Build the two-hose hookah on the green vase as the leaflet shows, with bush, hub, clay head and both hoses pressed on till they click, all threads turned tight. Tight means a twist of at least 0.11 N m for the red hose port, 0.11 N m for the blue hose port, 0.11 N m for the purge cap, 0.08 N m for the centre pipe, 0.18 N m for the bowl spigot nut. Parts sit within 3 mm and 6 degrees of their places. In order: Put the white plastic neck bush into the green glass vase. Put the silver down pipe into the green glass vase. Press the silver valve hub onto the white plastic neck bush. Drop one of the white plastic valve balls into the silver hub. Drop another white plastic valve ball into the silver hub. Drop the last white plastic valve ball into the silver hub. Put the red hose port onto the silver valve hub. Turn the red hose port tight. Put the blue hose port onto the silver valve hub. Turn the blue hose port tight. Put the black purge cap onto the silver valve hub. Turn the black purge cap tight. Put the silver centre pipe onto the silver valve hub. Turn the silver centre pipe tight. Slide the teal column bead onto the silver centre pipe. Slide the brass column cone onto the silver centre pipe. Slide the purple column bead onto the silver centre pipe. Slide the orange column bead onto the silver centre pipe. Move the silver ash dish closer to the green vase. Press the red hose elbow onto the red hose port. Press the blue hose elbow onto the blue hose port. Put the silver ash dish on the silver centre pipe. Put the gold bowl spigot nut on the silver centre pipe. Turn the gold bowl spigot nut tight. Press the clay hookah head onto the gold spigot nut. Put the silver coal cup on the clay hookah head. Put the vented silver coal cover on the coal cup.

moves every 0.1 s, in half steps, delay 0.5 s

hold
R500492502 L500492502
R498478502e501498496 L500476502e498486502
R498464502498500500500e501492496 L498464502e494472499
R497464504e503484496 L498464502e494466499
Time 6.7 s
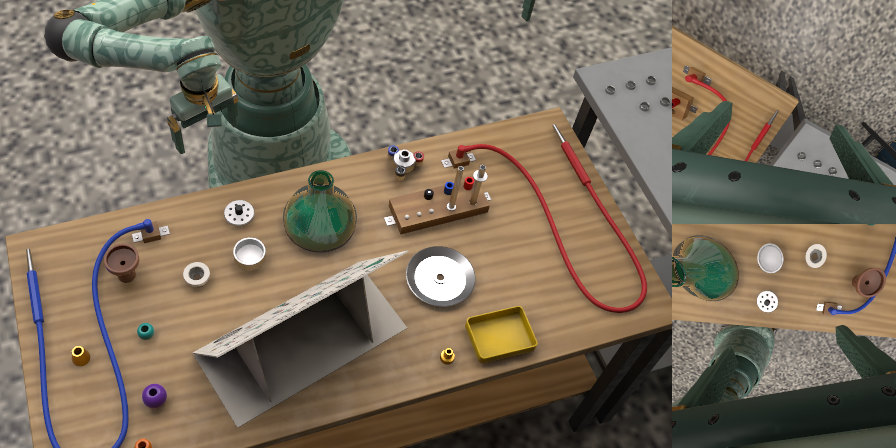C557 R445843527500600500419500441110e380804556 L629849630500600499581501558110e605812696

R500478502e505490495 L500478502e496478497
R500494498502500500500e503504494 L502494498
hold
R500500498
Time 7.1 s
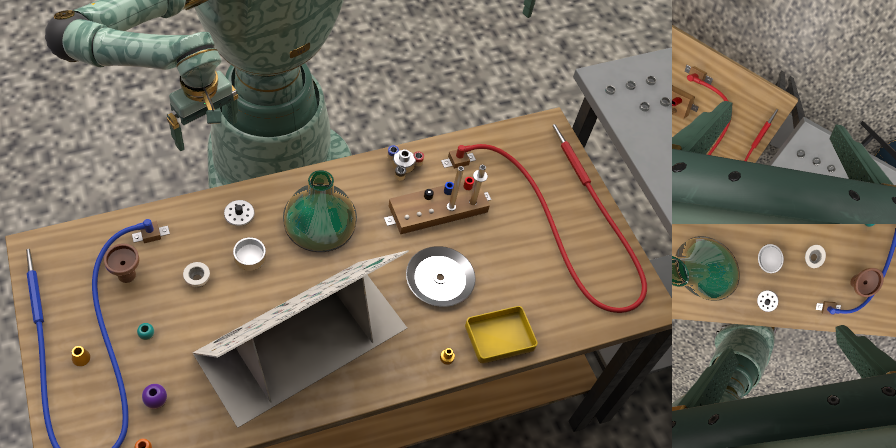C557 R445838528500600500419500441110e381803556 L629845630500600499581501558110e604809696

L498496502
hold
B501500499
B503499493
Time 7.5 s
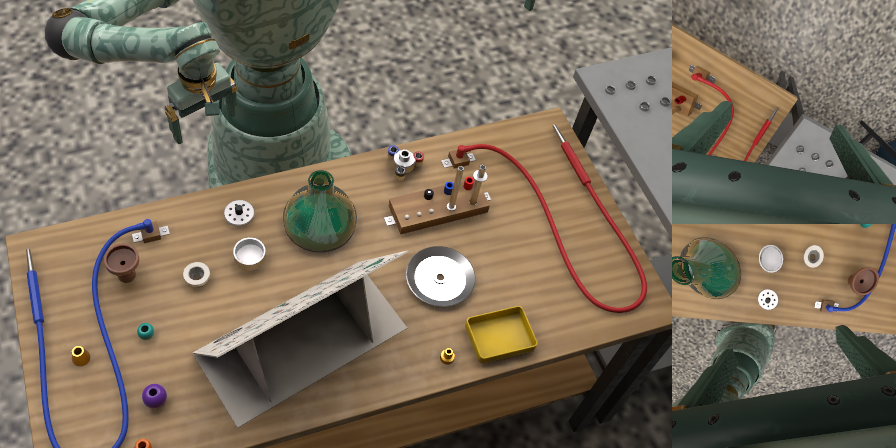C557 R445836528500600501419501441110e381803555 L629842630499600499581501558110e604806696

B508497484
B513494475
B517493467
B520492460
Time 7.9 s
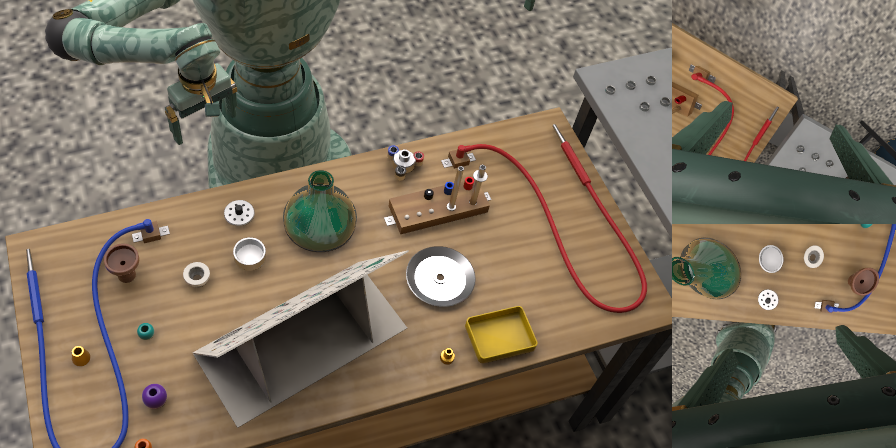C557 R445836527500600501419501441110e381803555 L629842630500600499581501558110e604806696

B521491457
B523490455
B523490455
B521491458
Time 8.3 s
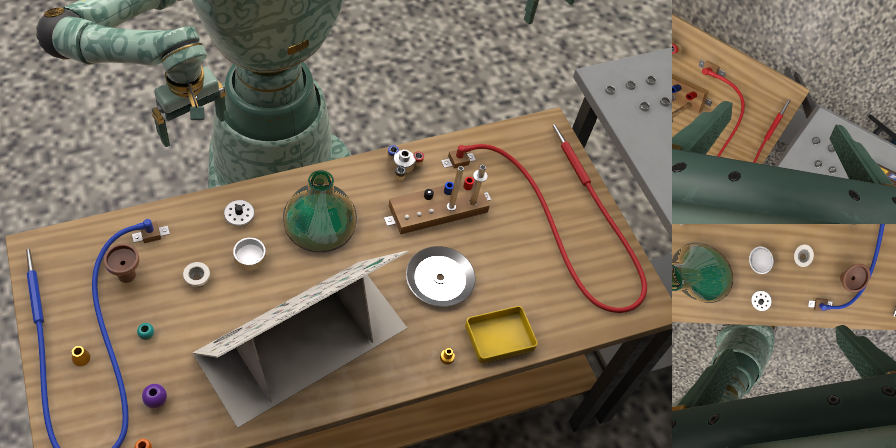C557 R436836524500600501415501448110e375803556 L627842612500600499585501552110e607806680

B518492463
B515494470
B510496480
B505497490
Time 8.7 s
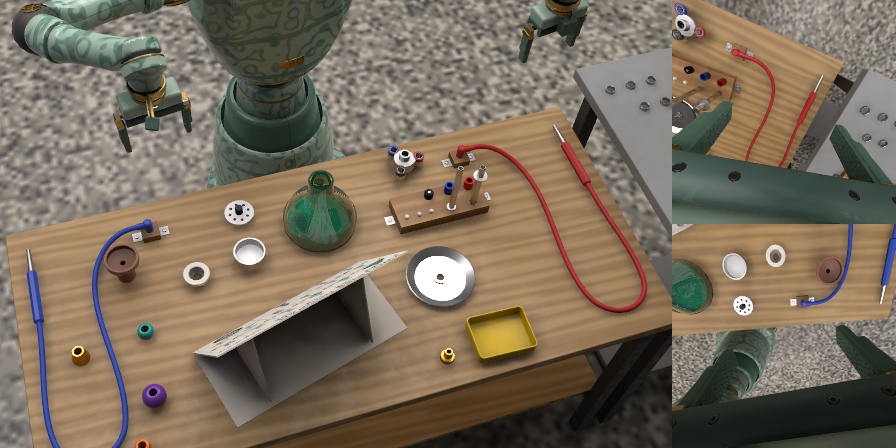C557 R419836518500600501408501460110e362803559 L620842580499600499592501540110e609806650

hold
hold
hold
hold
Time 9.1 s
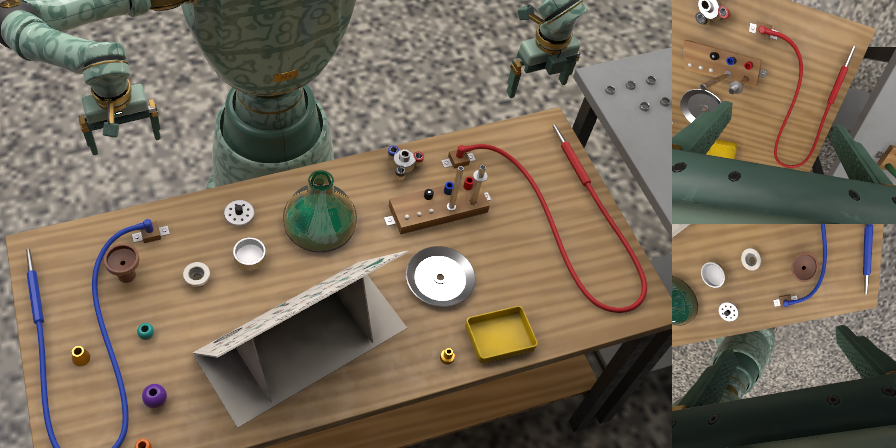C557 R406836516501600501405501468110e354803562 L612842559499600500595501531110e608806630

hold
hold
R506510497500500500476
R511528491
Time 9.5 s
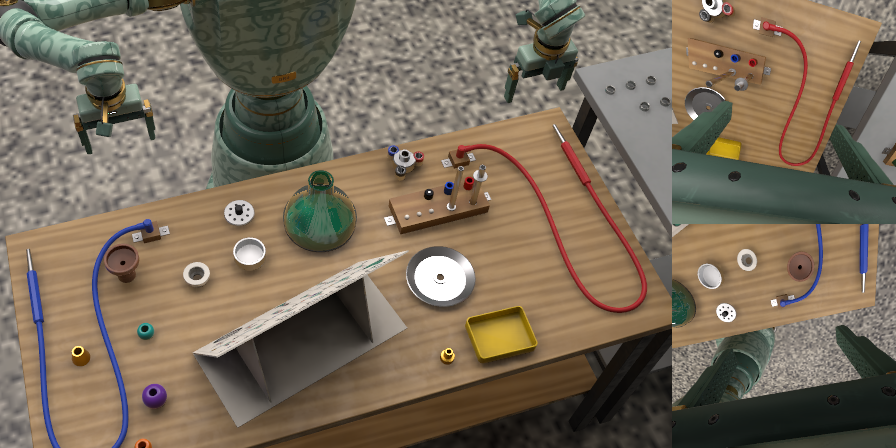C557 R406836516500600501405501469110e353803562 L612842558499600499595501531110e608806628

R520552483
R531574476500498500500
R541592469
R544604464498498500500
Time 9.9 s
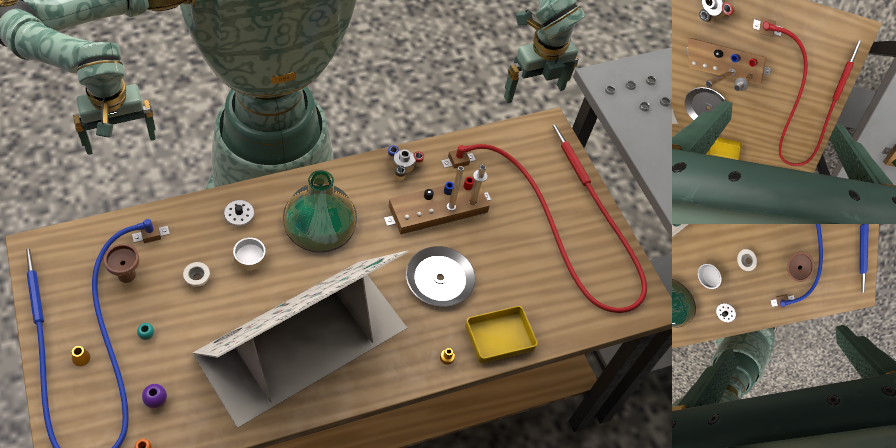C557 R406837516500600501405501469098e354803561 L612842558499600499595501531110e608806629

R546610464
R546610464
R544610464498498498500
R544610464
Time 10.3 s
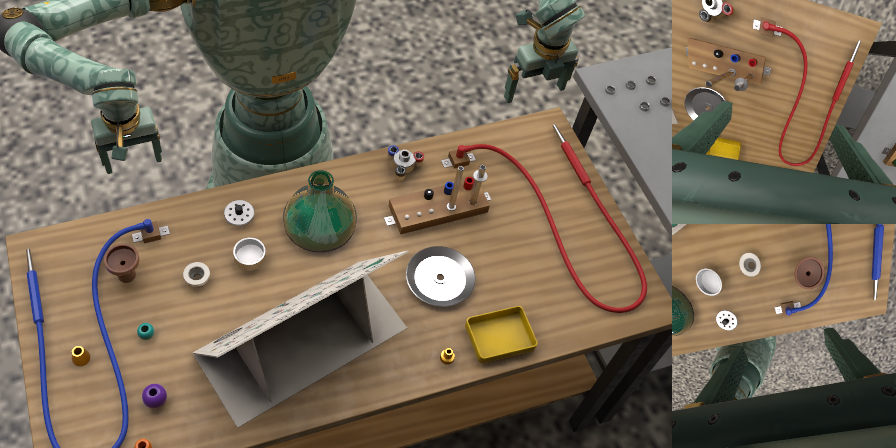C557 R413852511500600501405501468086e357807556 L612842558499600499595501531110e608806629

R544612464498498500500
R542610467496498500500
R535602472496498498500e549544474
R526588479498498498500
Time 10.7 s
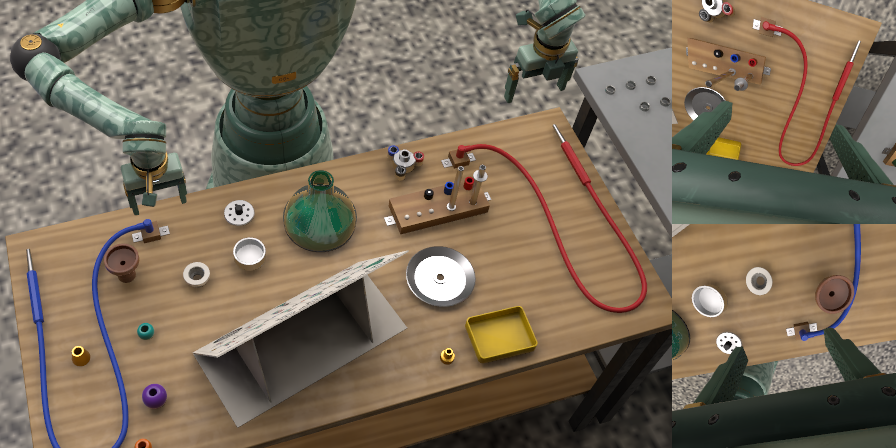C557 R423877503500600501406500467086e366815547 L612842558499600499595501531110e608806629

R517562488
R507540495
R502518498
hold
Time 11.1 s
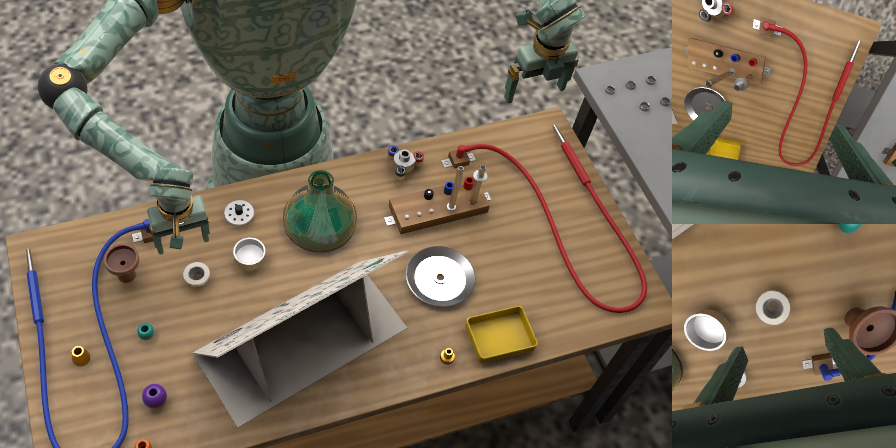C557 R433902496500600501406500466086e378825539 L612842558499600499595501531110e608806629

hold
hold
hold
hold
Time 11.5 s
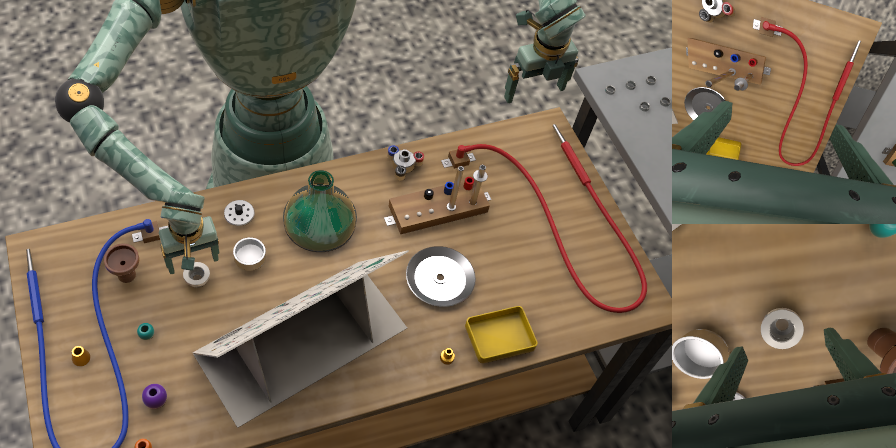C557 R435912494500600501406500465086e383830538 L612842558499600499595501531110e608806629

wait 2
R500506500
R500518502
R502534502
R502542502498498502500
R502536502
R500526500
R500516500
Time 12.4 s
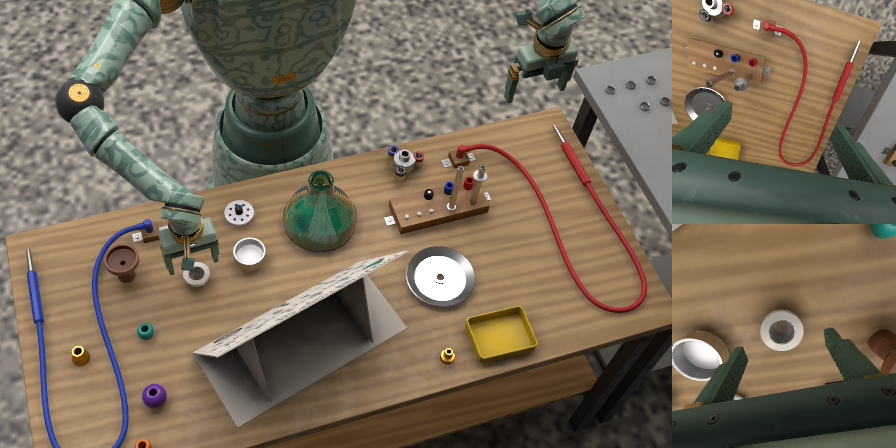C557 R435913494500600500406500465086e383831538 L612842558499600499595501531110e608806629

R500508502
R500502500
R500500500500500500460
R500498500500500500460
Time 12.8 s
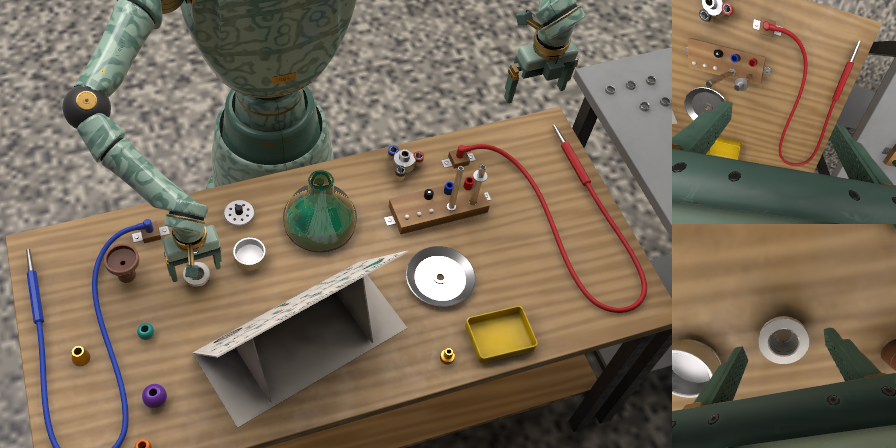C557 R435921494499600500407499464086e386836537 L612842558499600499595501531110e608806629

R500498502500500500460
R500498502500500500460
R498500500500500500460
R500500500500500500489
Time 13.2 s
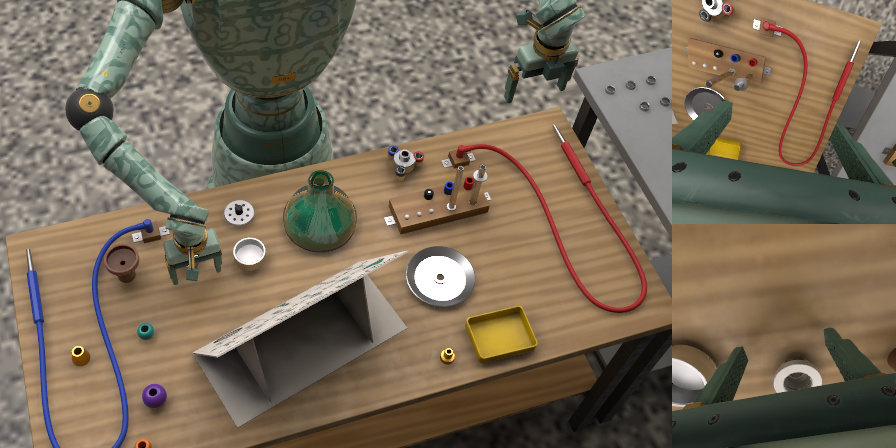C557 R435923494499600500407499465086e386836537 L612842558499600499595501531110e608806629

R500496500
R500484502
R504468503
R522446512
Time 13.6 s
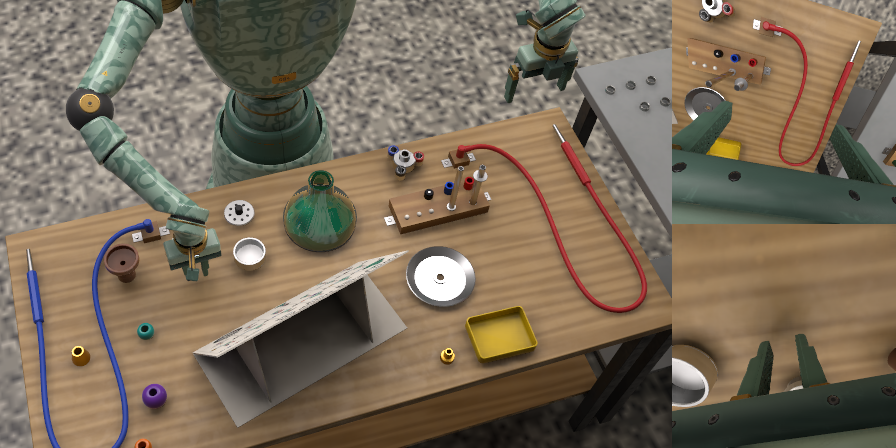C557 R436923494499600500407499464011e386836537 L612842558499600499595501531110e608806629

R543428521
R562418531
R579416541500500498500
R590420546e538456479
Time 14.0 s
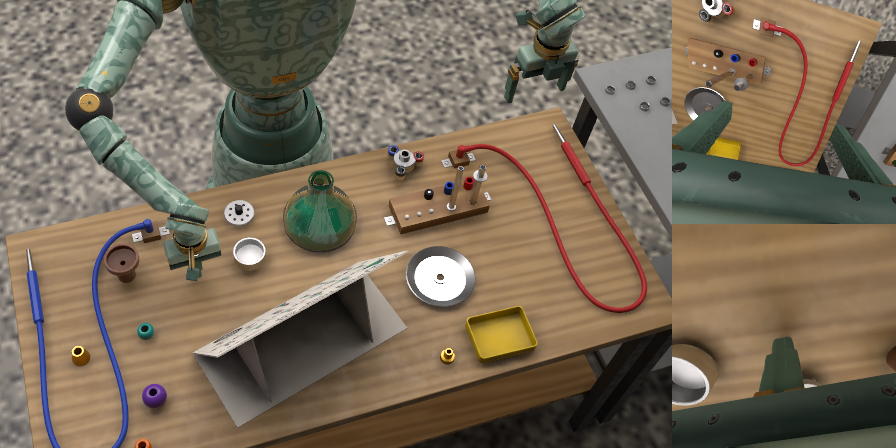C557 R436920494499600500407499464000e385835537 L612842558499600499595501531110e608806629

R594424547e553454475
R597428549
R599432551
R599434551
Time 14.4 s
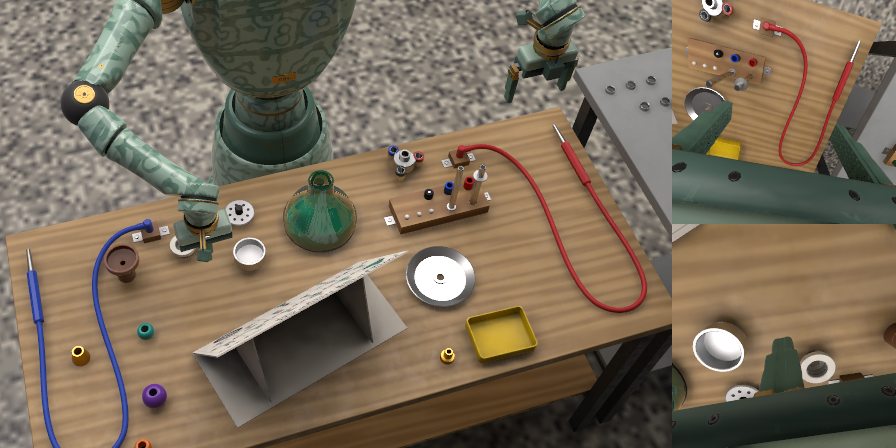C557 R446904499500600499407499464000e387827535 L612842558499600499595501531110e608806629

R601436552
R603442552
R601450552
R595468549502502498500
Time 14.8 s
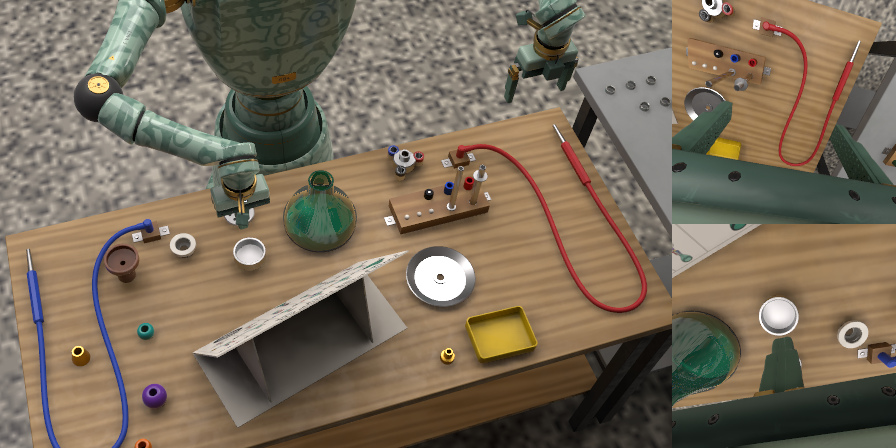C557 R467888510500600499407500464000e401817530 L612842558499600499595501531110e608806629

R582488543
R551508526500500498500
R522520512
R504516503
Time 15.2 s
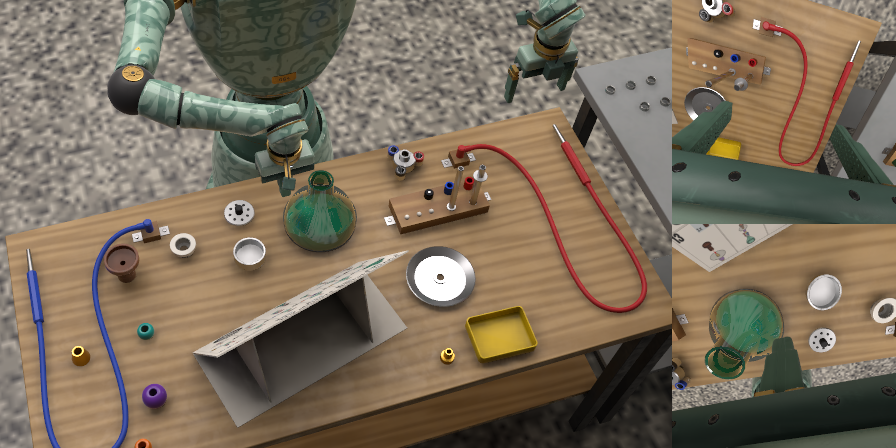C557 R489875522499600500407499464000e421808529 L612842558499600499595501531110e608806629

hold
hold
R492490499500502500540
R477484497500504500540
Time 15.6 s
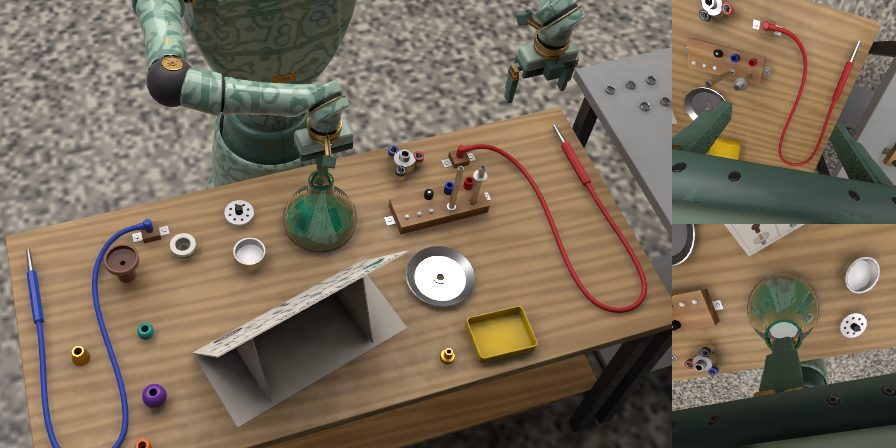C557 R504874529500600500406500465000e432808530 L612842558499600499595501531110e608806629

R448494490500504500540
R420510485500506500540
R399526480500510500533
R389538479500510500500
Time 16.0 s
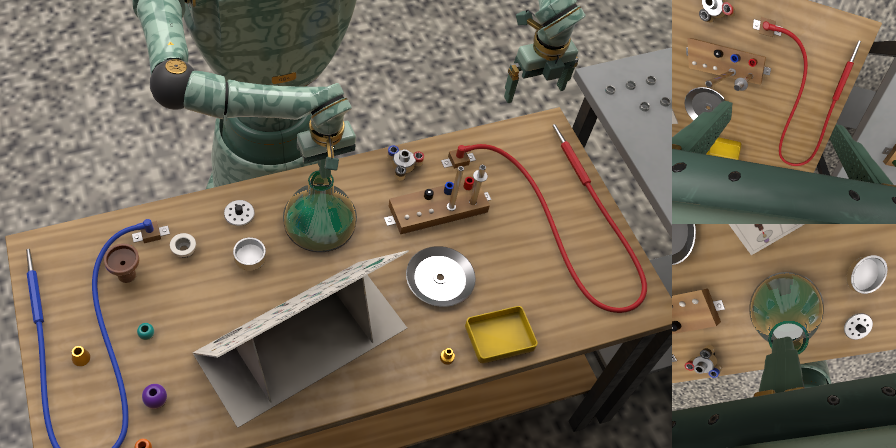C557 R504875530500600500406500465000e432808530 L612842558499600499595501531110e608806629

R385546480500510502500
R387550479500510502500
R386552477502508500500
R386552477500508500500
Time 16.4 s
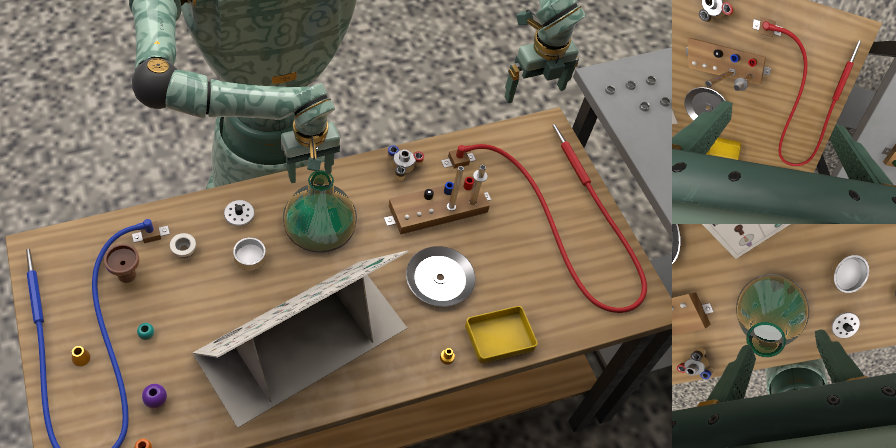C557 R494874527500600500405500469080e422807529 L612842558499600499595501531110e608806629

R389552479500508502500
R389554481500508502500
R393560481500510502500
R401566482500510502500
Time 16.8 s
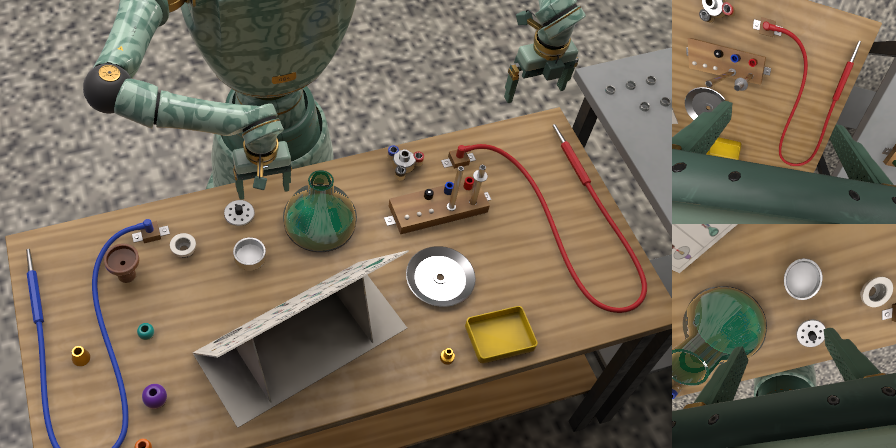C557 R466886521501600500403500477086e392815532 L612842558499600499595501531110e608806629

R422574485500508500500
R446574490498508500500
R471558495
R492536499500502500500
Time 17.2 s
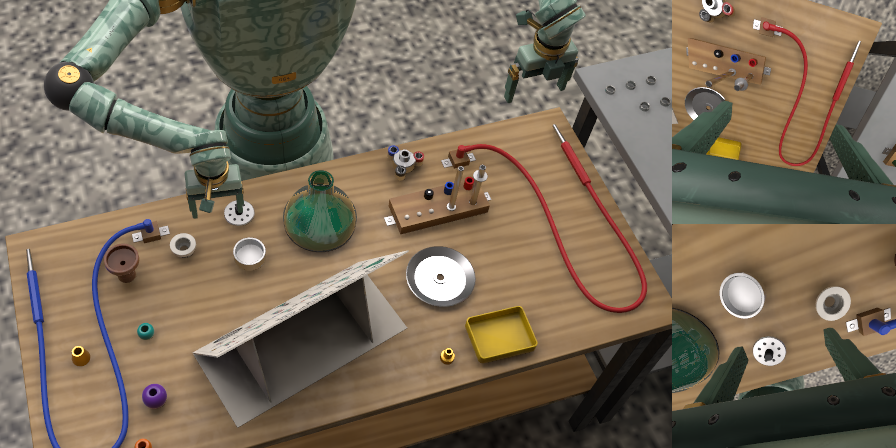C557 R441898516501600500401501483086e374821541 L612842558499600499595501531110e608806629

R500516500500502500500
hold
hold
R500508500
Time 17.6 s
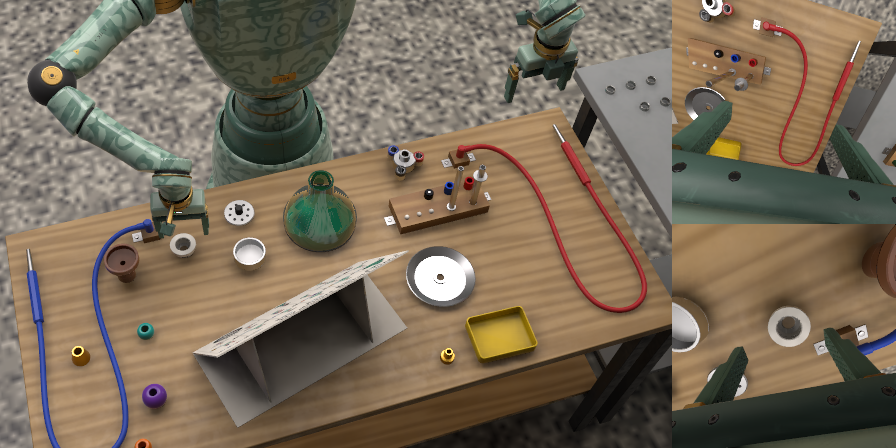C557 R426914513500600500401500490086e369828545 L612842558499600499595501531110e608806629

R502516500
R502520500
R502520500
R502514502
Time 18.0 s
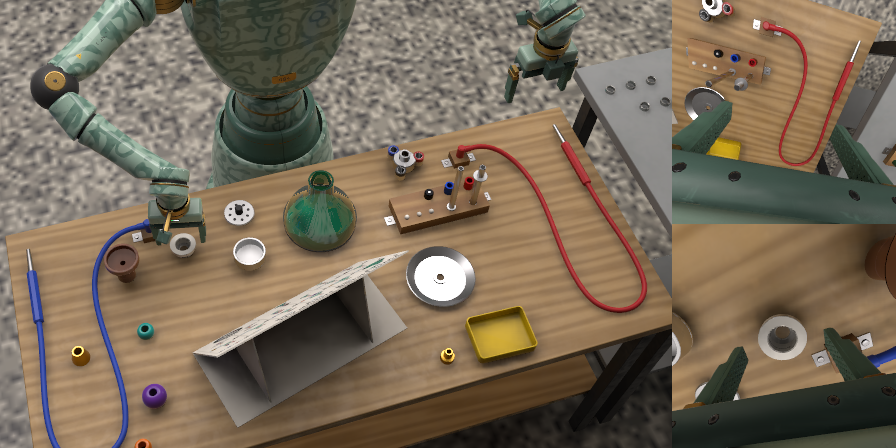C557 R426917513500600500400500490086e370829545 L612842558499600499595501531110e608806629

R500508502
hold
R500500500500500500460
R500498500500500500460
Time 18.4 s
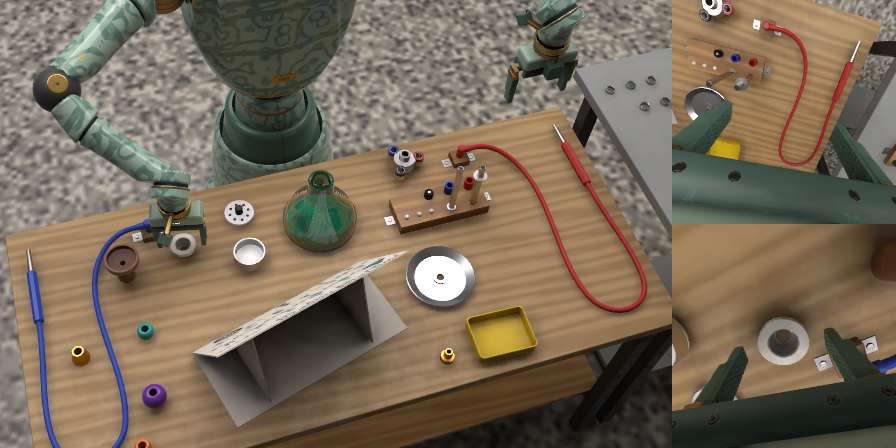C557 R426921513500600500400500491086e371831545 L612842558499600499595501531110e608806629

R500498500500500500460
R500498500500500500490
R500496500500500500490
R500486502498500500490
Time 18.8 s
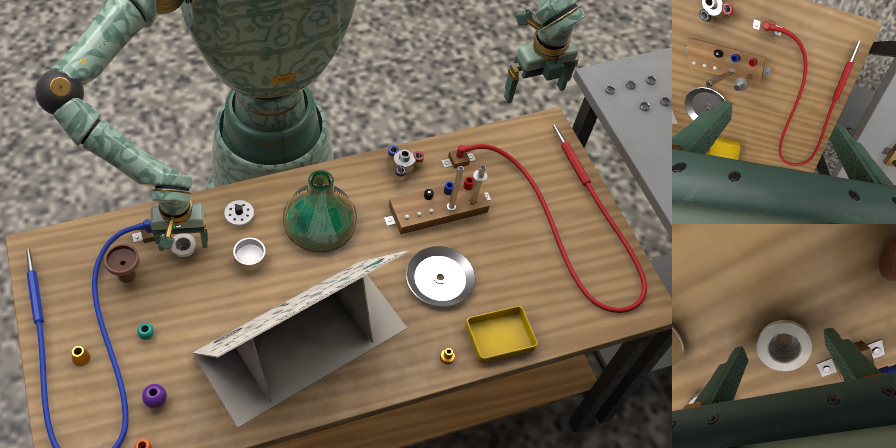C557 R426923513500600500400500490086e372832544 L612842558499600499595501531110e608806629

R500472502
R510450503
R527430505
R550418510
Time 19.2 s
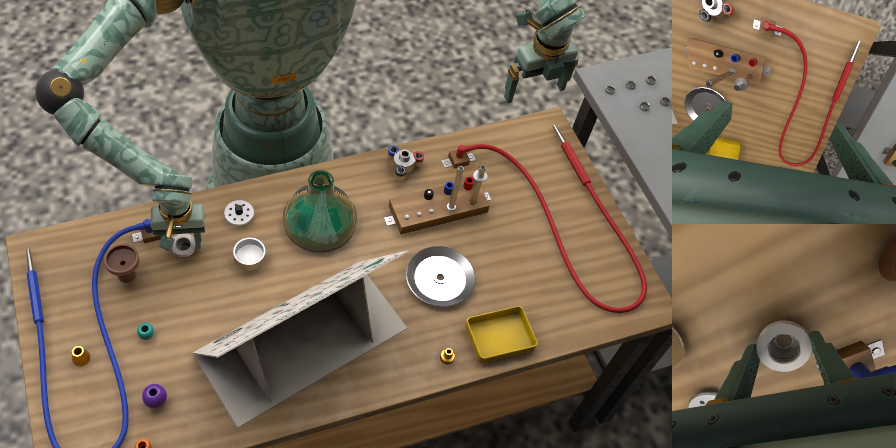C557 R426923513500600500400500490057e372831544 L612842558499600499595501531110e608806629

R572414515
R587422518
R595432519
R599434520e572464461
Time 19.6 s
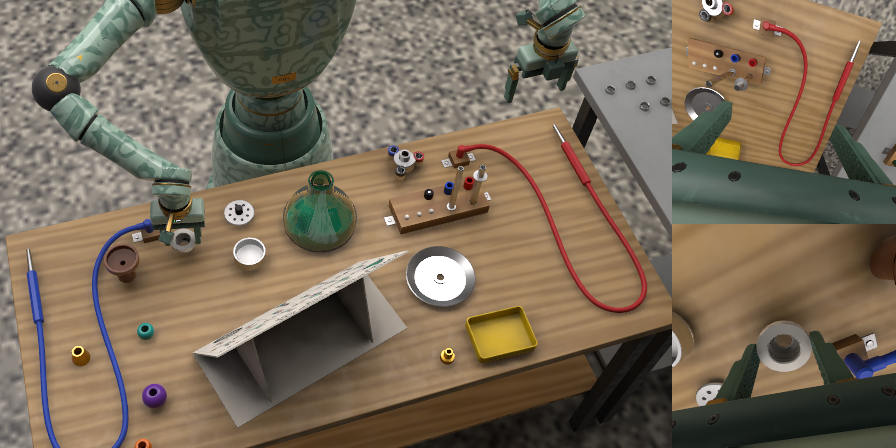C557 R428914513500600499400500490057e370827545 L612842558499600499595501531110e608806629

R599434522e578456464
R599436522
R601438520
R601440520
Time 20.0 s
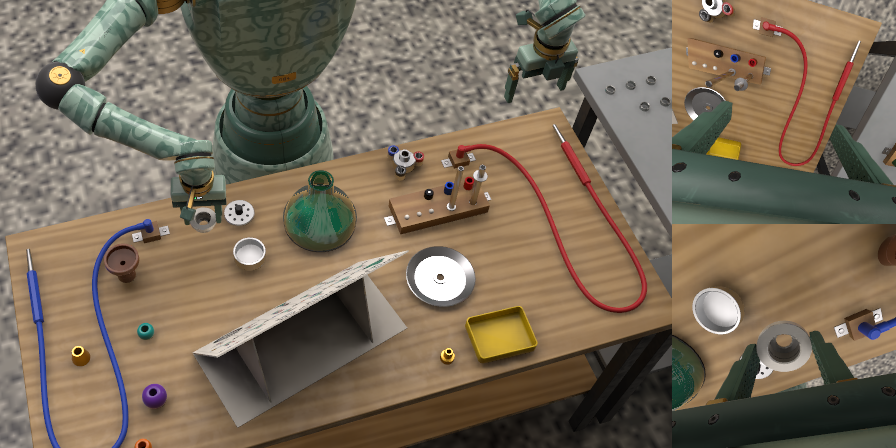C557 R444897516500600499400500490057e380820537 L612842558499600499595501531110e608806629

R603444522500500498500
R605452522
R605464522
R595488521
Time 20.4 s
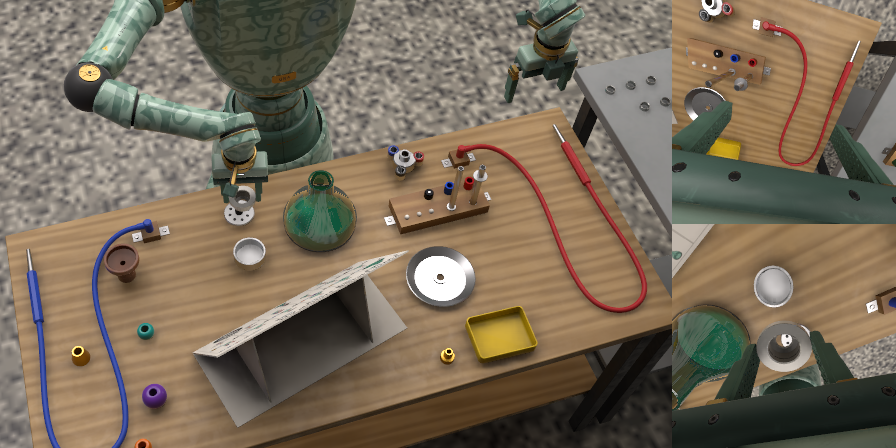C557 R466882521499600499400499490057e399811531 L612842558499600499595501531110e608806629

R577510517
R546522511
R516524502
R500516500
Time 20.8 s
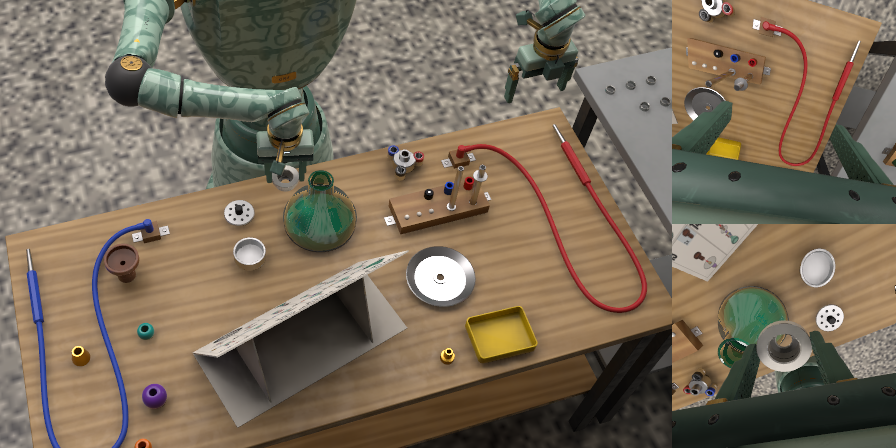C557 R490871526499600500400499491057e421804529 L612842558499600499595501531110e608806629

R498506500
hold
hold
R495506509
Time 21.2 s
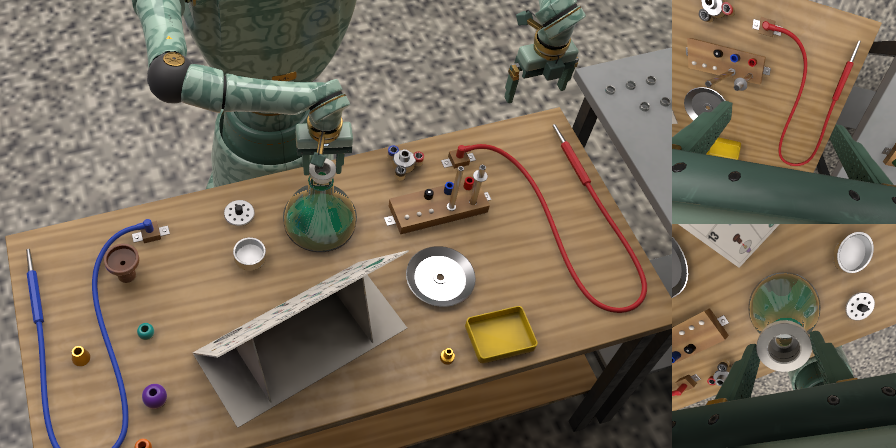C557 R504873530499600500400499490057e433806531 L612842558499600499595501531110e608806629

R492514517502500498500
R492516515
R495514511
R497510506
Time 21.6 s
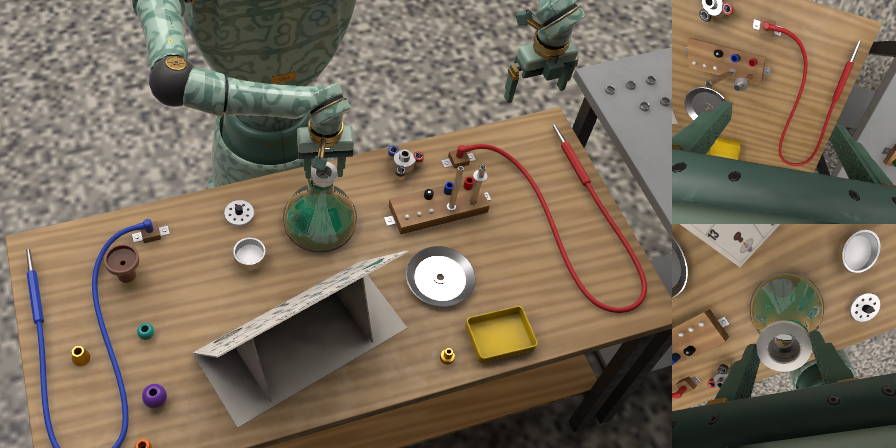C557 R504875529500600500400500490057e432807531 L612842558499600499595501531110e608806629

R498510502
R500510500
R500510502
R500508502
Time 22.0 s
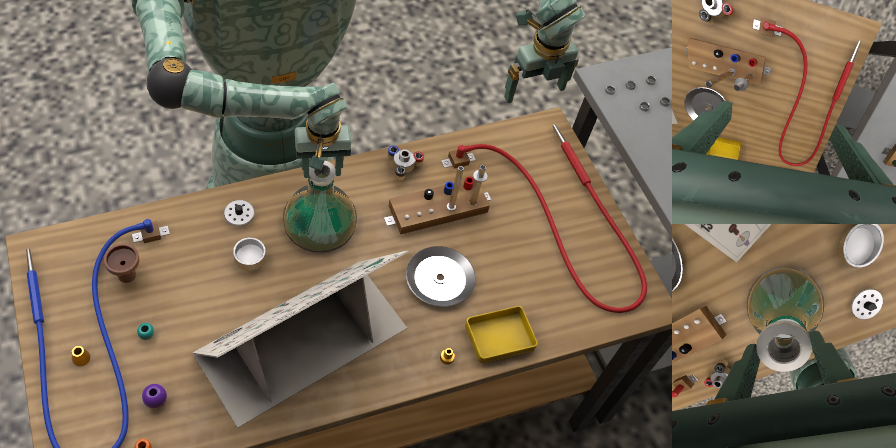C557 R503878532501600501400501491057e431808530 L612842558499600499595501531110e608806629

R500506500
R498504500
R498504500
hold
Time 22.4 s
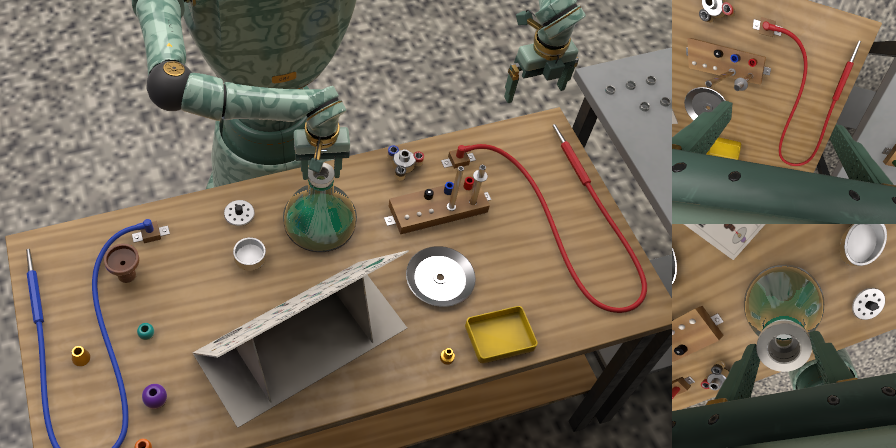C557 R502880532501600501400501490057e431810530 L612842558499600499595501531110e608806629

hold
R500498502
hold
R500500502
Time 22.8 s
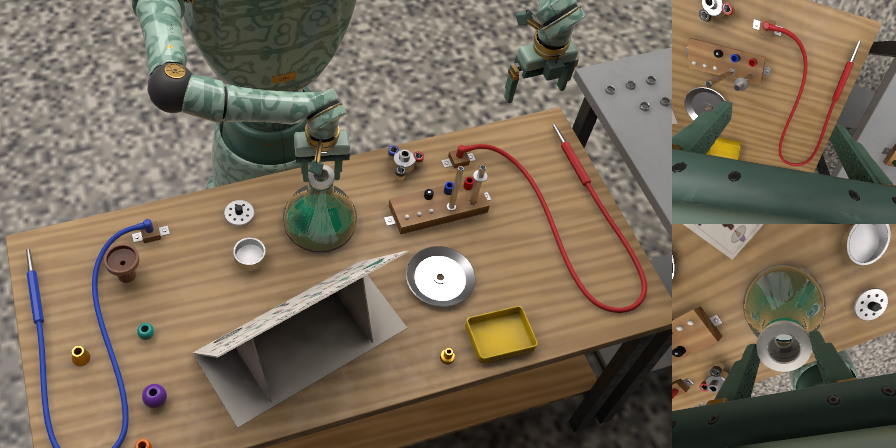C557 R502882532501600501400501490057e431811530 L612842558499600499595501531110e608806629

R498506500
R498510500
R498512500
R500514500
R500514500
R500520500
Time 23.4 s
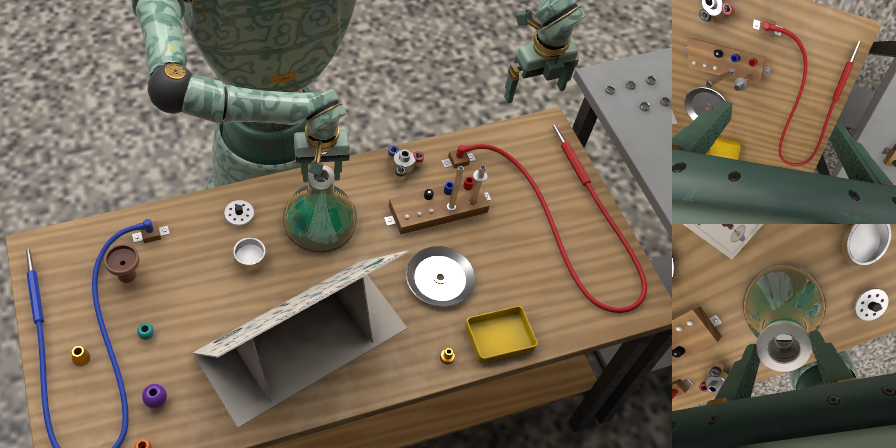C557 R502883533501600501400501490057e431811530 L612842558499600499595501531110e608806629

R498522500
R498524500
hold
hold
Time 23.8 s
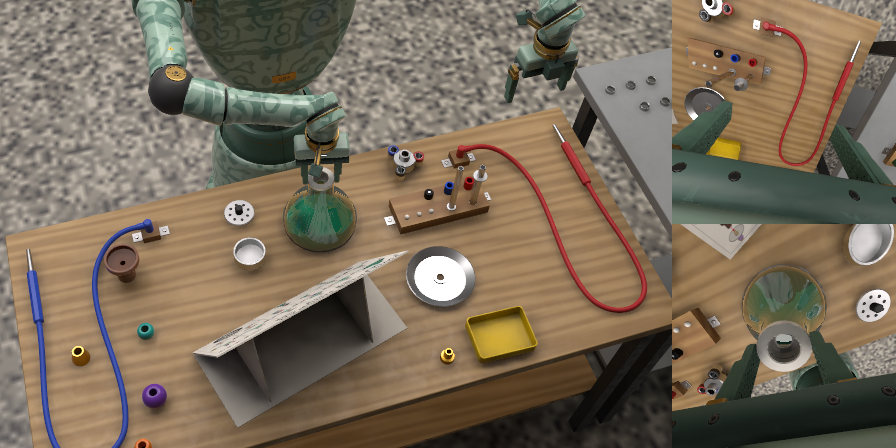C557 R502884532500600500400501491057e431812530 L612842558499600499595501531110e608806629

R498522500500498502500
hold
R498520500
R498514500
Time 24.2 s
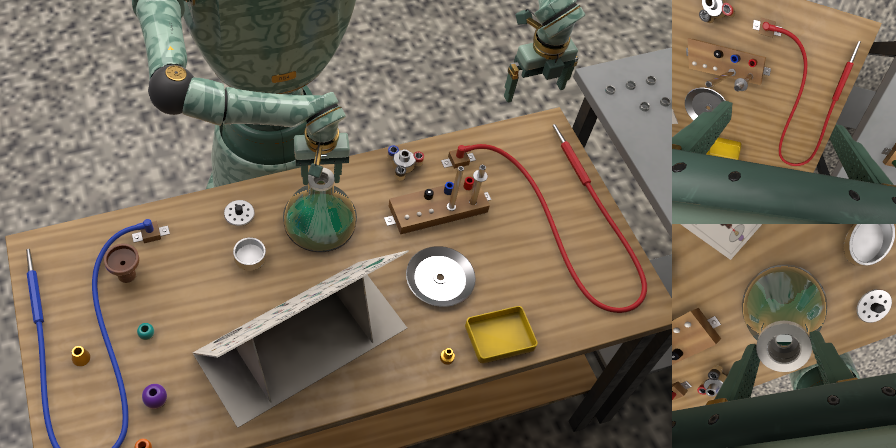C557 R502885532501600500400501491057e431813530 L612842558499600499595501531110e608806629

R498506500
R498502500
R498498500
R498494500
